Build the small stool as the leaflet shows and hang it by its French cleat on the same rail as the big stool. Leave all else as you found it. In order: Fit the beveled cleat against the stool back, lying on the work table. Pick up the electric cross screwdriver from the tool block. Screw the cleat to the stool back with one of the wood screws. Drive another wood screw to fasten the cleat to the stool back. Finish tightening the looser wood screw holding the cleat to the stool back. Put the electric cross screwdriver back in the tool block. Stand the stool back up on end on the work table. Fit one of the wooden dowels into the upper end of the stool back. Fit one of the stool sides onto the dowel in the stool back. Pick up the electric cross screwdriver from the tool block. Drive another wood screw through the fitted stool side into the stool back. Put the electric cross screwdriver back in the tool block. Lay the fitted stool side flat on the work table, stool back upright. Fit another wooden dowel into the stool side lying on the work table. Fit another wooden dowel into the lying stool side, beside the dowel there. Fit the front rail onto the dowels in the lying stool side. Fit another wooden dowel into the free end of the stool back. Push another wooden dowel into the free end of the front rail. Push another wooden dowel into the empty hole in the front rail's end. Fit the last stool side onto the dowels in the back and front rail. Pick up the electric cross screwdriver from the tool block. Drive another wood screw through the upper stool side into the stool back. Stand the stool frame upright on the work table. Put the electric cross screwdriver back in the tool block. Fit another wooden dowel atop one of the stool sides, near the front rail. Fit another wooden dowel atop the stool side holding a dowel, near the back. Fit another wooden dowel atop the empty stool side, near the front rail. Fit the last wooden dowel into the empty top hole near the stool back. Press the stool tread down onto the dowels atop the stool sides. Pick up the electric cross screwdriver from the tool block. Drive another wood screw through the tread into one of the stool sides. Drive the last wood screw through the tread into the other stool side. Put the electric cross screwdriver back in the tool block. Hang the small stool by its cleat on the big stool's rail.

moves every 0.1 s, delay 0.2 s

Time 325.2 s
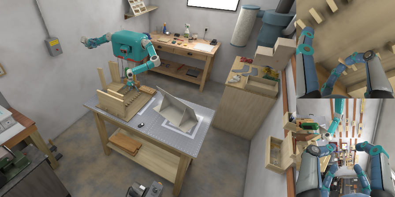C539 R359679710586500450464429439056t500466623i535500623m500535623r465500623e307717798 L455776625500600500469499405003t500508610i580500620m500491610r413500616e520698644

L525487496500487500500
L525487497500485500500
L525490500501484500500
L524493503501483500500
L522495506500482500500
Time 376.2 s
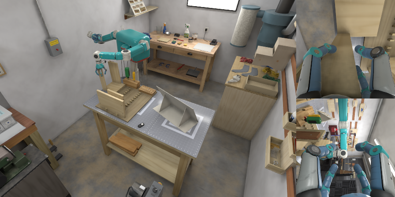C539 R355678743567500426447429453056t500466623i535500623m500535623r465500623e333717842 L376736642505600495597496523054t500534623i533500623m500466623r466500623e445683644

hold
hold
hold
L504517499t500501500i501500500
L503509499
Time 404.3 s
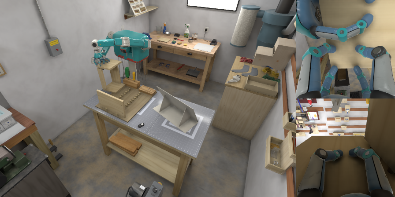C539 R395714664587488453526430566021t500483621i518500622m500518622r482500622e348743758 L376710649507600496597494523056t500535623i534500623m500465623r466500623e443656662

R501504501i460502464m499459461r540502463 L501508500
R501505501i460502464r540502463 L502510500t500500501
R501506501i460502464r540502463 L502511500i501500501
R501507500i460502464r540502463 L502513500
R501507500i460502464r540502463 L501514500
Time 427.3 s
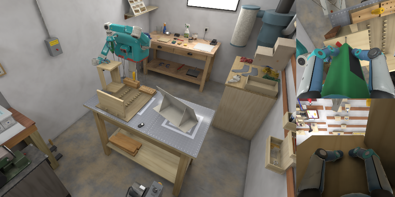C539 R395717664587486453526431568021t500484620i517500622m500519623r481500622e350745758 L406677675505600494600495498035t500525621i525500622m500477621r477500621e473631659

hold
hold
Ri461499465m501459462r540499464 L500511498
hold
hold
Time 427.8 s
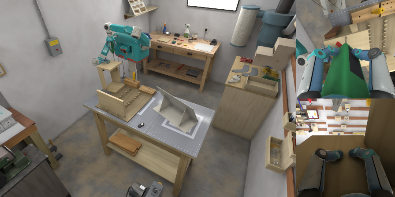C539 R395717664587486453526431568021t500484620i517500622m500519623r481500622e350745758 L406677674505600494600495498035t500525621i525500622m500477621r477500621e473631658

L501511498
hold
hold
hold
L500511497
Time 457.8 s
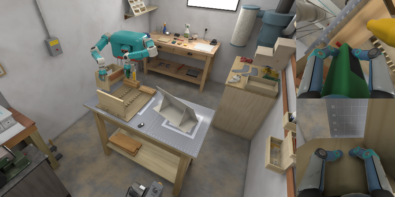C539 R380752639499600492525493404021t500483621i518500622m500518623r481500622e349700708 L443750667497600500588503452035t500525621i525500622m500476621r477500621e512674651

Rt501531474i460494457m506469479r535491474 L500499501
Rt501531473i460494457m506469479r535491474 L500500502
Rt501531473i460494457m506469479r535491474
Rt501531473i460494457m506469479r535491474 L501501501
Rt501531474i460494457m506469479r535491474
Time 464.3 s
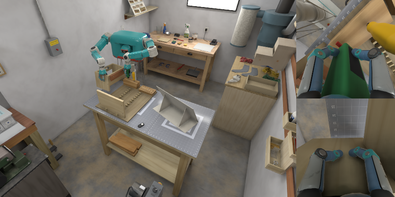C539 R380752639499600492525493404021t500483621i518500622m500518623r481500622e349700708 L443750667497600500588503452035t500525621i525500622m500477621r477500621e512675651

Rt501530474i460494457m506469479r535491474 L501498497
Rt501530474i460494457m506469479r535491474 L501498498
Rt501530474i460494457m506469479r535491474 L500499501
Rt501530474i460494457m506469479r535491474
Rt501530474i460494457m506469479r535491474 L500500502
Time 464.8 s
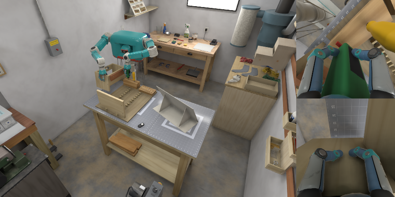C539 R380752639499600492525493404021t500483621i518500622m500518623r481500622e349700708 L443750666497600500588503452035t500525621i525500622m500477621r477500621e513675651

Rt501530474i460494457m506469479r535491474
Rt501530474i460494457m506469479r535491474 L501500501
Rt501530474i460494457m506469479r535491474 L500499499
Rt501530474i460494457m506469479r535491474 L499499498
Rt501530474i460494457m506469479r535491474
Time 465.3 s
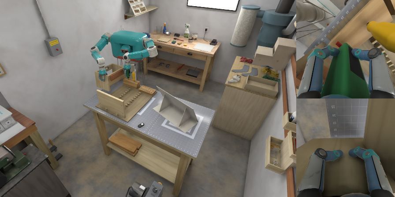C539 R380752639499600492525493404021t500483621i518500622m500518623r481500622e349700708 L443750667497600499588502452035t500525621i525500622m500477621r477500621e512675651

Rt501530474i460494457m506469479r535491474 L498497500
Rt501530474i460494457m506469479r535491474 L499498499
Rt501530474i460494457m506469479r535491474 L500499500
Rt501530474i460494457m506469479r535491474
Rt501530474i460494457m506469479r535491474 L501500501
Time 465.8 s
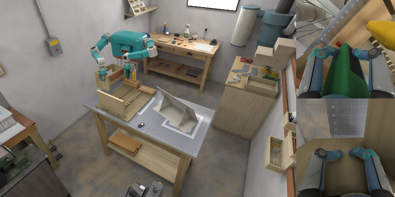C539 R380752639499600492525493404021t500483621i518500622m500518623r481500622e349700708 L443750666498600500588502452035t500525621i525500622m500477621r477500621e512675651

Rt501530474i460494457m506469479r535491474 L501500501
Rt501530474i460494457m506469479r535491474 L501501501
Rt501530474i460494457m506469479r535491474 L500500501
Rt501530474i460494457m506469479r535491474 L498499501
Rt501530474i460494457m506469479r535491474
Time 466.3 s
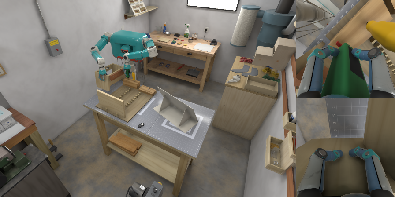C539 R380752639499600492525493404021t500483621i518500622m500518623r481500622e349700708 L443750666497600499588502452035t500525621i525500622m500477621r477500621e512675651

Rt501530474i460494457m506469479r535491474 L498497502
Rt501530474i460494457m506469479r535491474 L498497502
Rt501530474i460494457m506469479r535491474
Rt501530474i460494457m506469479r535491474 L497496502
Rt501530474i460494457m506469479r535491474 L496497503
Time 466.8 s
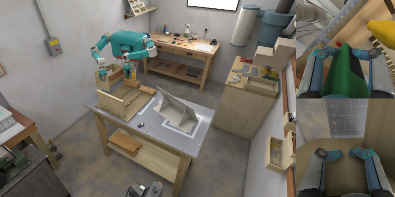C539 R380752638499600492526493404021t500483621i518500622m500518623r481500622e349700708 L442750666498600499588502453035t500525621i525500622m500477621r477500621e511675650

Rt501530474i460494457m506469479r535491474 L497498503
Rt501530474i460494457m506469479r535491474 L499499503
Rt501530474i460494457m506469479r535491474 L499500502
Rt501530474i460494457m506469479r535491474 L500500502
Rt501530474i460494457m506469479r535491474 L501500503
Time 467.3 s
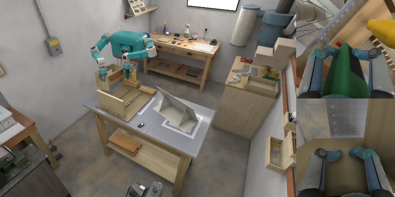C539 R380752638499600492526493404021t500483621i518500622m500518623r481500622e349700708 L441750666498600499588501452035t500525621i525500622m500477621r477500621e510675650

Rt501530474i460494457m506469479r535491474
Rt501530474i460494457m506469479r535491474 L500499503
Rt501530474i460494457m507469479r535491474
Rt501530474i460494457m507469479r535491474
Rt501530474i460494457m507469479r535491474
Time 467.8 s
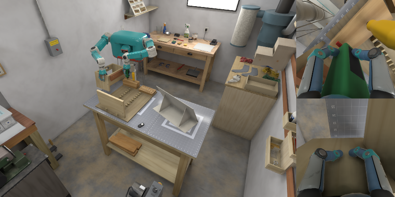C539 R380752639499600492525493404021t500483621i518500622m500518623r481500622e349700708 L442750666498600499588501452035t500525621i525500622m500477621r477500621e510675650

Rt501530474i460494457m507469479r535491474
Rt501530474i460494457m507469479r535491474
Rt501530474i460494457m507469479r535491474 L499496502
Rt501530474i460494457m507469479r535491474 L498492502
Rt501530474i460494457m507469479r535491474 L497490501
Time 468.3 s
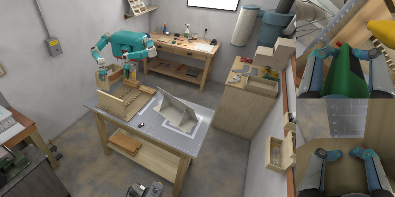C539 R380752638499600492526493404021t500483621i518500622m500518623r481500622e349700708 L442750666498600499588501452035t500525621i525500622m500477621r477500621e510675650

Rt501530474i460494457m507469479r535491474 L497492501
Rt501530474i460494457m507469479r535491474 L498497501
Rt501530474i460494457m507469479r535491475 L499503501t500472484i460500471m501537473r538500473
Rt501530474i460494457m507469479r535491475 L499504501t500486495i479500491m500520491r520500491
Rt501530474i460494457m507469478r535491474 Lt500501500i500500501m500500501r500500501
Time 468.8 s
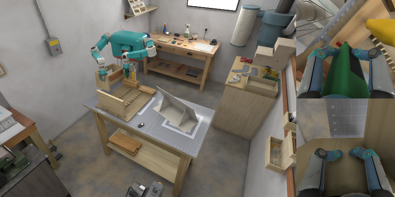C539 R380752638499600492526493404021t500483621i518500622m500518623r481500622e349700708 L441748666498600499588501452035t500525621i525500622m500477621r477500621e509674650

Rt501530474i460494457m507469478r535491474 L500498502t500501500i501500500m500499500r499500500
Rt501530474i460494457m507469478r535491474 Lt500502499i502500499m500498499r498500499
Rt501530474i460494457m507469479r535491475 Lt500503499i503500499m500497499r497500499
Rt501530474i460494457m507469479r535491475 Lt500506500i506500500m500493500r493500500
Rt501530474i460494457m507469478r535491474 Li506500501m500493501r493500501
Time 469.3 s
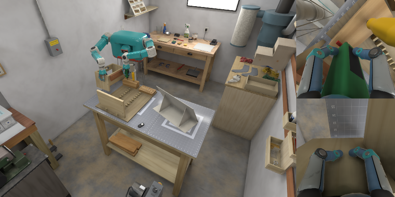C539 R380752638499600492525493404021t500483621i518500622m500518623r481500622e349700708 L440749666497600499588502452041t500528622i528500623m500474622r474500622e509675650

Rt501530474i460494457m507469479r535491475 Lt500503501m500494501
Rt501530474i460494457m507469479r535491475 Lr497500501
Rt501530474i460494457m507469479r535491475 Lt500501501
R500500502502500498500t501530475i460494457m507469479r535491475
R500505502504500497500t501530475i460494457m507469479r535491475 Lr499500500
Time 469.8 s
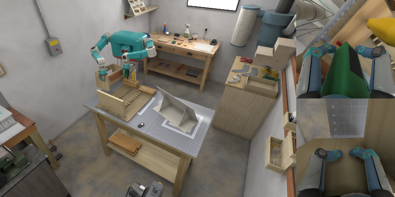C539 R380752638498600492525493404021t500483621i518500622m500518623r481500622e349700708 L440749666497600499588502452054t500534622i534500623m500466623r466500623e509675650

R501509502506500497500t501530474i459495456m507469478r535491474
R501509501506500497500t501530474i460494456m507469478r535491474
R501505502t501530474i460494457m507469478r535491474
Rt501530474i460494457m507469478r535491474
Rt501530474i460494457m507469478r535491474
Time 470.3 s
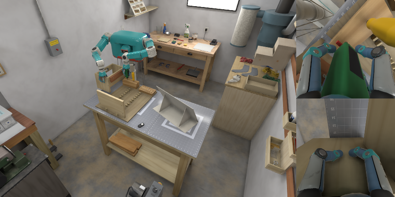C539 R380757638502600498525498403021t500484621i518500622m500518623r481500622e352702707 L440749666497600499588502452055t500535623i534500623m500466623r465500623e509675650

Rt501530474i460494457m507469478r535491474
Rt501530474i460494457m507469478r535491474
R501498502t501530474i460494457m507469478r535491474
R501500502t501530474i460494457m507469478r535491474
R501502502t501530474i460494457m507469478r535491474
R501502502t501530474i460494457m507468478r535491474
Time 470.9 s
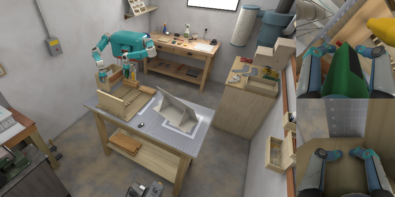C539 R380758638502600498525498403021t500484621i518500622m500518623r481500622e353702707 L440749666497600499588502452055t500535623i534500623m500466623r465500623e509675650

R501502502501500499500t501530475i460494458m507468479r535491475
R501504502t501530475i460494458m507468479r535491475
R501507502t501530475i460494458m507468479r535491475
R501509502t501530475i460494458m507468479r535491475
R500499500500500500500t501530475i460494458m507468479r535491475
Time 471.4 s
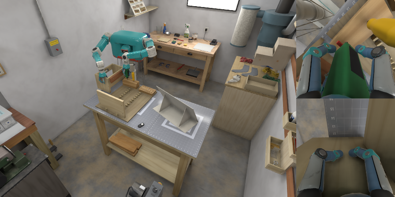C539 R380759638502600498525497403021t500484620i518500622m500518623r481500622e353703707 L440749666497600499588502452055t500535623i534500623m500466623r465500623e509675650

R500499501501500500500t501530475i460494458m507468478r535491474
Rt501530475i460494458m507468478r535491474
Rt501530475i460494458m507468478r535491474
Rt501530475i460494458m507468478r535491474
Rt501530475i460494458m507468478r535491474
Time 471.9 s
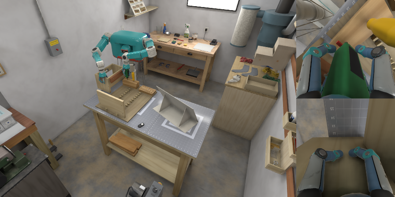C539 R380759638502600498526497403021t500484620i518500622m500518623r481500622e353703707 L440749666497600499588502452055t500535623i534500623m500466623r465500623e509675650

R501499502502500499500t501525481i463496466m504472483r531493480
Rt500511494i483498491m503489495r512497495
Rt500499500i501500500m500501500r499500500
Rt500498500i502500500m500502500r498500500
Rt500497500i503500500m500503500r497500500
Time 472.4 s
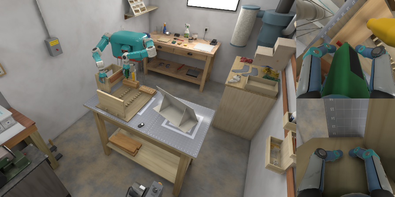C539 R380759638503600499526498403022t500483621i518500622m500519623r481500622e353703707 L440749666497600499588502452055t500535623i534500623m500466623r465500623e509675650

Rt500497500i504500500m500503500r497500500
R500499502t500490501i510500500m500510499r491500500
Rt500490502i509500501m500511499r490500500
Rt500494501m500508499r493500500
R500498501t500498501m500502500r498500500
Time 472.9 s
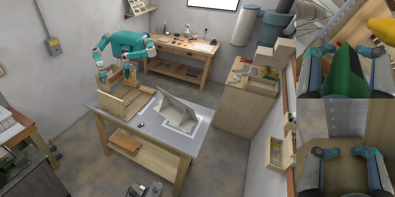C539 R380759638503600499526499403039t500475622i525500622m500527623r473500623e354703707 L440749666497600499588502452055t500535623i534500623m500466623r465500623e509675650

R500497501t500498500i502500500 L500498501
R500493501 L501494501
R500486501t500498500i502500500m500500501r499500500 L501487501
R500474501r499500500 L501476502
R500463501m500501500 L501465502i499500500r501500500
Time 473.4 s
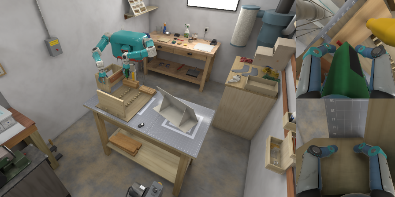C539 R380758638503600499525499403048t500469622i530500623m500531623r469500623e353702707 L440748666497600499588502452055t500535623i534500623m500466623r465500623e510675650

R499456503 L502458502t500499500m500500501
R498454506499500498500i501500500r499500500 L504457501t500497500i497500500m500502501r503500500
R496456516496500493500t500499501 L511463496500498500500t500492498i489500497m500511497r511500497
R492460527492501487500i501500500m500501500r499500500 L520472490500495500500t500498500i498500500m500503500r502500500
R489464538489501482500t500499500e440513536 L531484483500492500500t500494499i492500498m500509498r508500498e535491510
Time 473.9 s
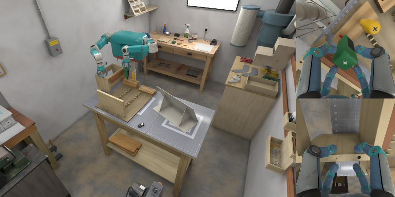C539 R379737640506600498525497403050t500469623i532500623m500532623r468500623e349694707 L442729666497600499588502453052t500533623i532500623m500467623r467500623e513665652

R488467546487500478500e440519546 L540496478501490499500t500487496i481500493m500519493r519500493e542496513
R488468551486500476500 L546507475501488499500t500499500i498500500m500502500r501500500
R487468554486500475500t500499500i501500500m500501500r499500500 L548516474500487500500t500491497i487500495m500513495r513500495
R487467554485500474500 L546523474500487500500t500502503i507500504m500494504r494500504
R487467555485500473500t500499500i502500500m500501500r499500500 L545529474500487499500t500495499i493500499m500507499r507500499
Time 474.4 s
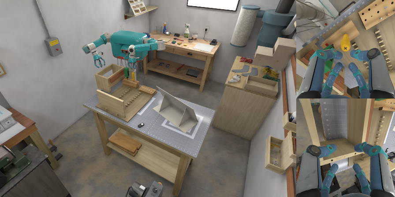C539 R374719662541588476517467407052t500467623i532500623m500533623r467500623e320702727 L461726655497600499595502469029t500523621i519500620m500481620r480500620e532662658

R488467555485500473500t500499500m500501500r499500500 L544532474500487499500t500488495i483500492m500517492r517500492
R488468554485500473500t500499500m500501500r499500500 L544532474500487499500t500498500i498500500m500502500r502500500
R488468553484500473500t500499500m500501500r499500500e502540563 L545532474500487500500t500493498i491500496m500509496r509500496e521508513
R488468553484499473500e513544556 L544531474500487500500t500505504i510500506m500490506r490500506
R489470549486499474500e520542547 L544531474500487499500t500503502i504500503m500496503r496500503
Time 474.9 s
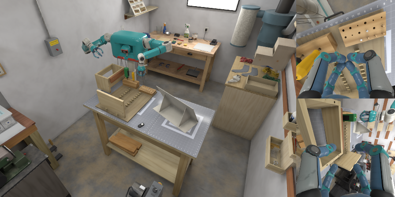C539 R368701690575549456493439421054t500466623i534500623m500534623r466500623e305718763 L486743640498600500600501493011t500515620i510500618m500490618r490500618e550669667

R490473544487500477500e524538537 L544532474500487499500t500495498i492500497m500508497r508500497
R493479533490500482500 L542530476499488500500t500501502i504500503m500496503r497500503
R495486522493500487500 L537526479499490500500t500495498i493500497m500507497r507500497
R497491512496500493500 L527519484500492499500t500504503i508500504m500492504r492500504
L517512490500495499500
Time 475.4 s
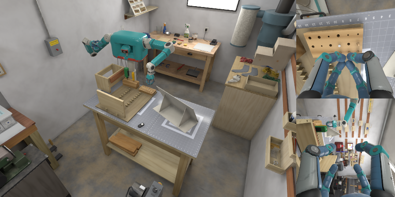C539 R363686712586505449467431436055t500465623i534500623m500534623r466500623e314737785 L509760627499600500599501517011t500514621i511500621m500489621r489500620e557674671

L508505495500497500500m500493503
L503501499
hold
hold
hold
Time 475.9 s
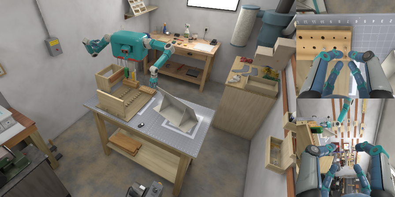C539 R362685714586501449464431438055t500465623i534500623m500534623r466500623e317740787 L516765623499600500597501524020t500517623i516500623m500484623r483500623e557677671

hold
L500498500
L500498499
hold
L499499500
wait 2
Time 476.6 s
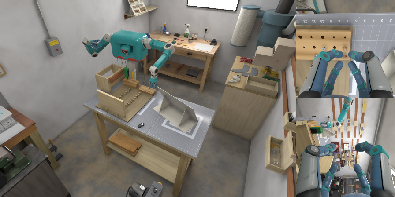C539 R362685714586501449464431438055t500465623i534500623m500534623r466500623e317740787 L515765622499600500597501524020t500517623i516500623m500483623r483500623e557677671

L501505501
L501513501
L500521502
L499524501
L500520501
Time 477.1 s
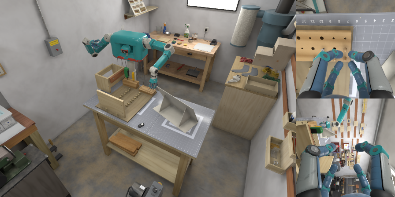C539 R362685714586501449464431438055t500465623i534500623m500534623r466500623e317740787 L515768623499600500597500524020t500517623i516500623m500483623r483500623e556678671

L500513501
L501506501
hold
hold
Lt500496500i496500500m500504500r504500500
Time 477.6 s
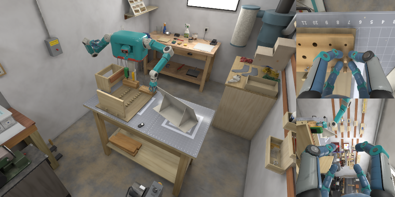C539 R362685714586501449464431438055t500465623i534500623m500534623r466500623e317740787 L515777623499600500597501524020t500517623i516500623m500483623r483500623e555683669

Lt500495500i495500500m500505500r505500500
Lt500495500i494500500m500505500r505500500
Lt500495500i494500500m500506500r506500500
Lt500495500i494500500m500506500r506500500
Lt500495500i494500500m500506500r506500500
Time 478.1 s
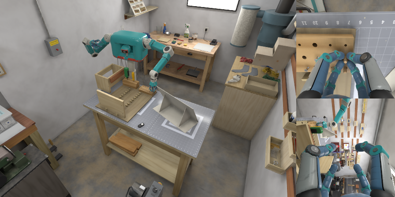C539 R362685714586501449464431438055t500465623i534500623m500534623r466500623e317740787 L515777623499600500597501524010t500512623i512500623m500488623r488500623e555683669

Lt500499499i497500499m500502499r502500499
Lt500493495i489500493m500512493r511500493
Lt500486491i480500486m500521486r520500486
Lt500482488i475500481m500526481r526500481
L500499500r525500482
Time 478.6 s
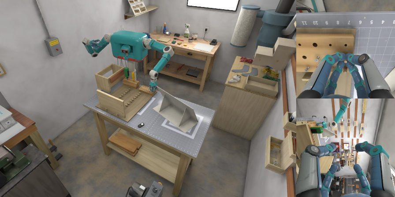C539 R362685714586501449464431438055t500465623i534500623m500534623r466500623e317740787 L515777623499600500597501524003t500508623i508500623m500492623r491500623e555683669

hold
Li477500483
hold
hold
L500492501
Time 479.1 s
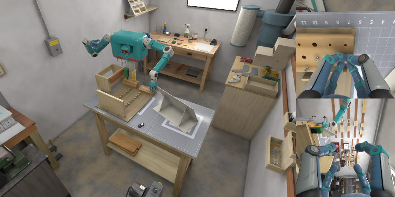C539 R362685714586501449464431438055t500465623i534500623m500534623r466500623e317740787 L515777623499600500597501524002t500507622i507500623m500492623r492500623e555683669

L500483501
L498471503e504482505
L493462506
L482460514
L472462522
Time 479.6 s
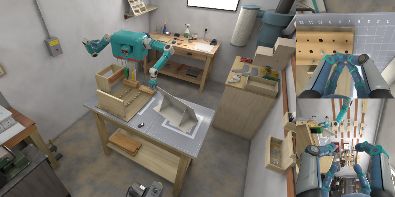C539 R362685714586501449464431438055t500465623i534500623m500534623r466500623e317740787 L514769624499600500597501524002t500507622i507500623m500492623r492500623e556679670

L466464527
L463464529
L462465529
L461465529
L461464530
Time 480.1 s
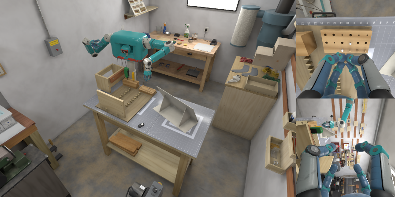C539 R362685714586501449464431438055t500465623i534500623m500534623r466500623e317740787 L498749636500600499597501524002t500507622i507500623m500492623r492500623e556671672

L462464530e482486489
L462465530e479484488
L461465530
L461466530
L461468530
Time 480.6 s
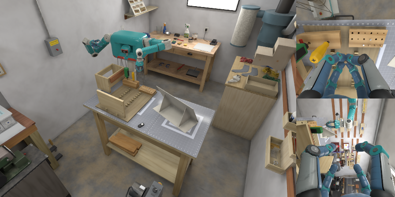C539 R362685714586501449464431438055t500465623i534500623m500534623r466500623e317740787 L477730652500600499597501524002t500507622i507500623m500492623r492500623e548664667

L461474530
L460481531
L458489533t500484490m499525481e452488488
L456497533e447490490
L455504534
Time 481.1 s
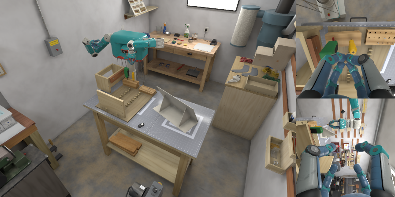C539 R362685714586501449464431438055t500465623i534500623m500534623r466500623e317740787 L455717668500600499597500524002t500507622i507500622m500492623r492500623e529657659

L455509535
L455512535
L455512535
L454512535
L454513535e441505514
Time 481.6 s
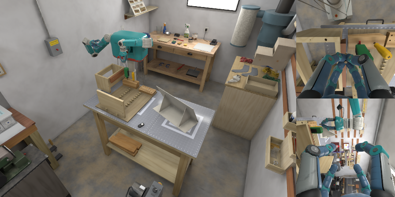C539 R362685714586501449464431438055t500465623i534500623m500534623r466500623e317740787 L430721686500600499597500524002t500507623i507500622m500492623r492500623e498655655

L454513535e443505519
L456513534e448507522
L463515529e456511521
L471516523e467513517
L484511513e482508510
